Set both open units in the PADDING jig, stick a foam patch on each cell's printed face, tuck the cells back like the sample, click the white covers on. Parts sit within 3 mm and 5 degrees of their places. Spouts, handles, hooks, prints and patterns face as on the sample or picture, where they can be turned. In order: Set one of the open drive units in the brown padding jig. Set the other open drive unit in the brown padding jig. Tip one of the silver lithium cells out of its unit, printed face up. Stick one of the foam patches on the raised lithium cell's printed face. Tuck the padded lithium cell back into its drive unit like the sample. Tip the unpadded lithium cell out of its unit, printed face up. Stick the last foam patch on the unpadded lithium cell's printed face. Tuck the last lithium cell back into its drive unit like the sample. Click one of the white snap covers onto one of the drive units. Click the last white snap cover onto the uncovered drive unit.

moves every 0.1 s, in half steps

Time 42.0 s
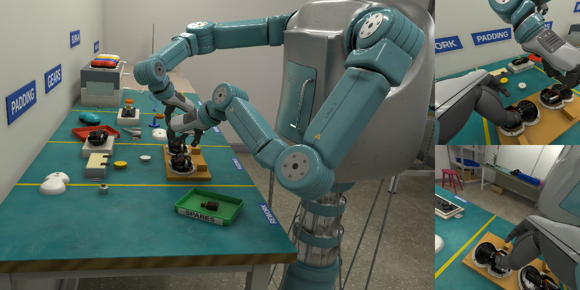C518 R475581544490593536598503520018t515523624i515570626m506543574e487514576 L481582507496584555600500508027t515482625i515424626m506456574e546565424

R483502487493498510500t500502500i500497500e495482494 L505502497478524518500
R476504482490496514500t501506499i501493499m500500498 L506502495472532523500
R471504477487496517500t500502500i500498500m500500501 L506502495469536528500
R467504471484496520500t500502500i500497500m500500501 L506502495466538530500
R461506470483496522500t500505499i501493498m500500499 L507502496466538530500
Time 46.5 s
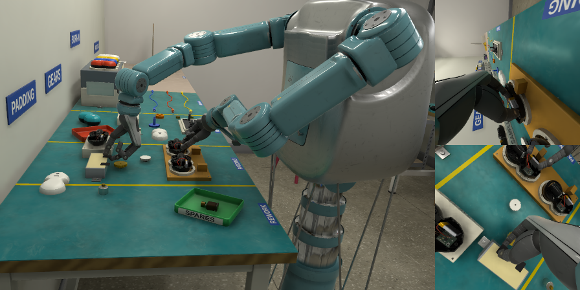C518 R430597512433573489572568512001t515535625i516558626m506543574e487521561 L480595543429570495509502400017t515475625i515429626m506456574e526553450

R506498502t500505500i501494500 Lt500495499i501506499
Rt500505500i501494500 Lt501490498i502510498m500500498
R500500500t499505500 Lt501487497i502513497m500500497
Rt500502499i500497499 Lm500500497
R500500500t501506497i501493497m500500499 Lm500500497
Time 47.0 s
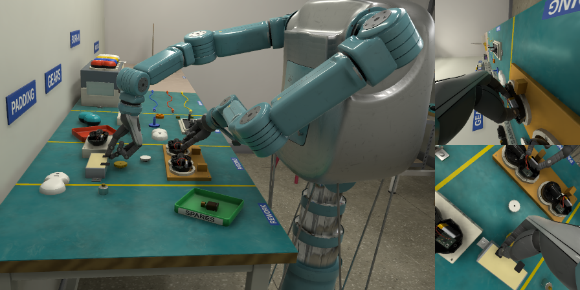C518 R431597512433573489572568513000t515539625i517553626m506543574e486521562 L480595543429570495509502400015t515473624i514430626m506456571e526553450

Rt501509496i501490496m500500497 Lm500500497
Rt501511496i502490496 Lm500500497
Rt501510497m500500497
Rm500500497 Lm500500497
Rm500500497
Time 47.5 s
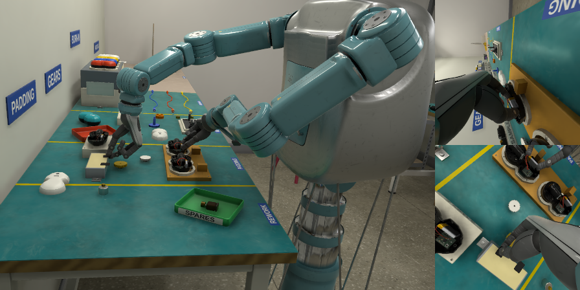C518 R431597512433573489572568513000t515540624i517551625m506544570e486521562 L480595543429570495509502400015t515473624i514430626m507456567e526553450

Rm500500497
Rm500500497 Lm500500497
Rm500500497
L499502498
Rm500500497 L499498498499500498500m500499499
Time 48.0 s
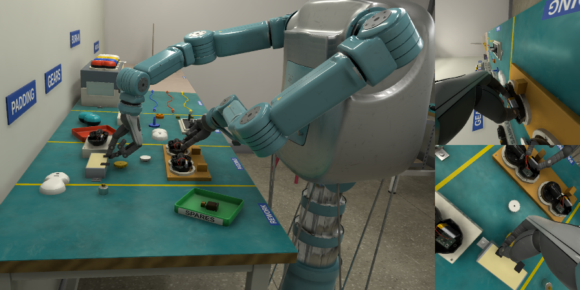C518 R431597512433573489572568513000t515540624i517551625m507544565e486521562 L480595543429571495509502400015t515473624i514430626m507456563e526553450

R498496499 L498492499500500494500
R496492499 L496488501500498487500t501491498i502511498
R494490498i501492497m500501499 L491486502502498480500t500494499i501508499
R494488498 L490488499504498472500t500495499i501507499m500500502
R492482498 L488490498503498468500m500500503
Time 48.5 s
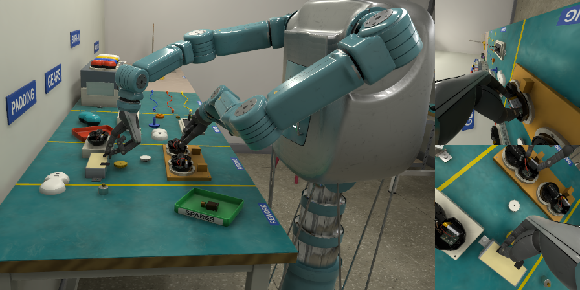C518 R429594512433573489572568513000t515540624i517551625m507544563e486520562 L479593542443582495511502401016t515474624i515430626m507455564e523549450

R494478500499500498500 L488492498505496462500
R496474505499502496500 L487492500506494458500e473462507
R498474514498506493500 L490492499509488457500e473458507
R500476521498510487500 L492494498509482455500e477462508
R502478528499512483500 L494496498514472454500e486476504
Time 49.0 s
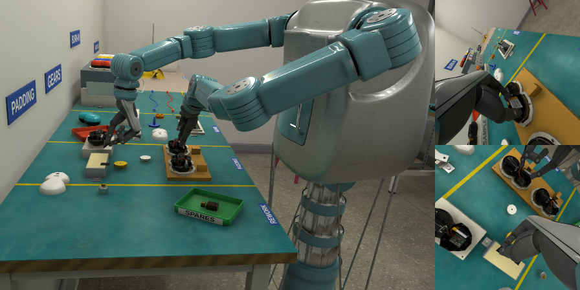C518 R429588515438578491578563508000t515540624i517551625m507545563e486516563 L477591542478598498523503403016t515474624i515430626m507455566e517540452

R502480528499512483500 L497498497516462459500e493490496
R502480528497512482500t503509497 L502500494517456465500m500501501e497498489
R503480530497514482500 L504502493517454470500
R505480531497514482500 L506502495517452470500e501508482
R509482532497514482500 L506504493519452470500e502508480
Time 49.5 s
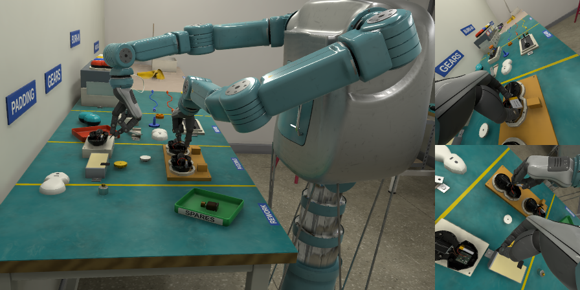C518 R431583523450587496587549496000t516540624i517551625m507545563e485514566 L479592542508599512561505421016t515474624i515430626m507456566e516540450

R523484536497514482500 L506504493523454471500e504510472
R547490545499514481500 L511506493528456475500e516528467
R569498554497512480500 L514510494532456478500e525540464
R585502559497514480500 L514510494535454481500e532546464
R590502560497514480500 L517510493535454481500
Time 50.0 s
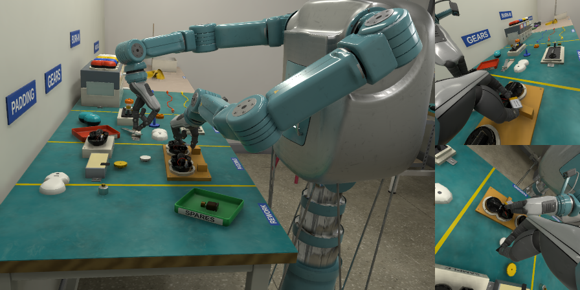C518 R445581535464593499592536485000t516540624i517551625m507545563e488514582 L482593541517590540587506450016t515474624i515430626m507456566e521547441

R592502561498514479500e536502588 L517510493535456481500
R593502559496514478500e540498583 L516510494532460483500t500493499i501508498
R592504555497514480500e544498578 L514510496527466487500t500492498i501509498m500499499
R588508541497512482500e540500562 L509510497517476491500t500491498i501510498m500499498
R578514513498508487500 L504508499509488497500t501494499i501506499
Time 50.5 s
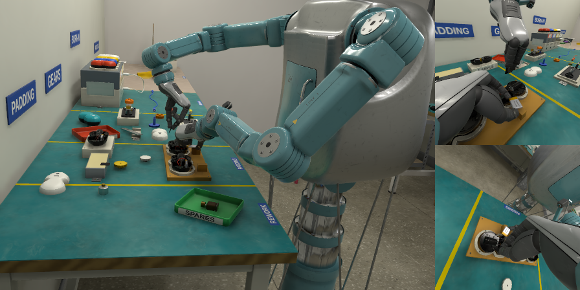C518 R471582550481598500594519472000t516540624i517551625m507545563e499514604 L486595541510574567599502483016t515474624i515431626m507455565e536562438

R568518489 Lm499500500
R562522475 L500504500500500500500m500500501
R552520474
R537514480
R525510487
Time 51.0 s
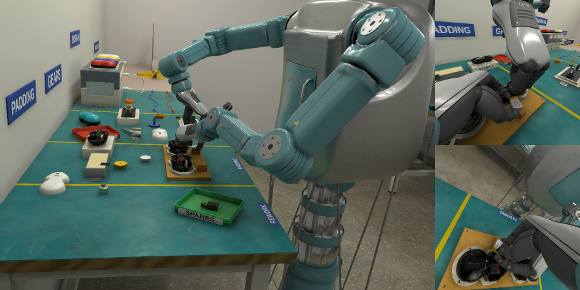C518 R484587545482598500594517472000t516540624i517551625m507545563e502517606 L486595541509573568599502484017t515475625i515430626m507455566e537563438

hold
hold
hold
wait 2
L498500499500500506500
L500502500502498513500
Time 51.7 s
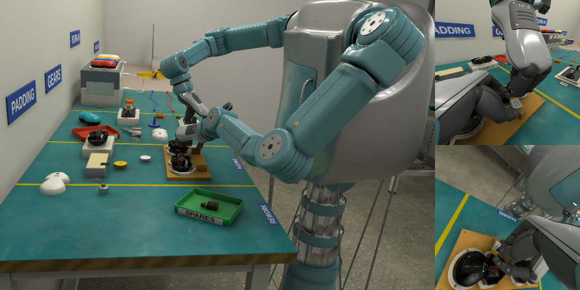C518 R486587544482598500594517472000t516540624i517551625m507545563e502517606 L485595541508573567599504484017t515475625i515430626m507455566e538563438

L502502499504498520500
L501502498504498522500t500493499m500501501
L501502498504498522500
L501504498503500518500
L501504498503500511500
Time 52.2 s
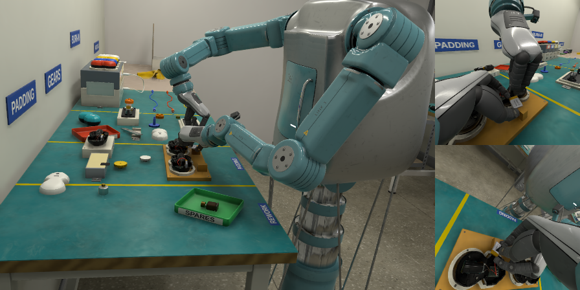C518 R486587544482598500594517472000t516540624i517551625m507545563e502517606 L485596540494571570596522485016t516474625i515430626m507456567e545568438

hold
Lt500493498i501507498
Lt500492498i501509498m500499499
Lt500491498i501510498m500499498
Lt500492498i501508498m500499499
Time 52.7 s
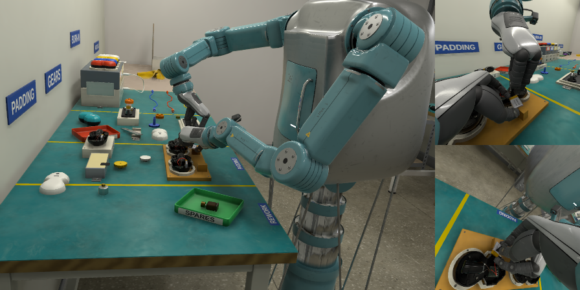C518 R486587544482598500594517472000t516540624i517551625m507545563e502517606 L485596540493571570596524486016t516474624i515431625m507456566e547568438

Lt499497499i500504499m500501503
Lt499503500i500499500m500501507
Lt499504500i500497500m500501508
Lt499504500m500500503
Li500498500m500500502
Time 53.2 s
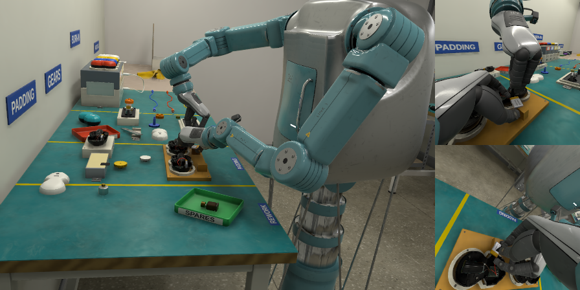C518 R486587544482598500594517472000t516540624i517551625m507545563e502517606 L485596540493571570596524486020t515478624i515428625m507457573e547568438

L500498500499500496500m500500502
L499498502498502491500
L498498501498502487500
L496500501496502480500i500501500
L496498501496502478500
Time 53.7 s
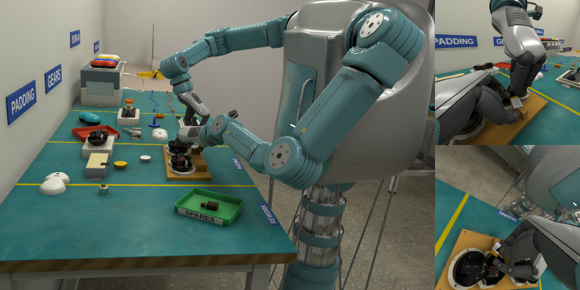C518 R486587544482598500594517472000t516540624i517551625m507545563e502517606 L485596540501572569598514484022t515479624i515427625m507457574e542566438

L496500501496502480500
L498500501496502484500e471480498
hold
hold
hold
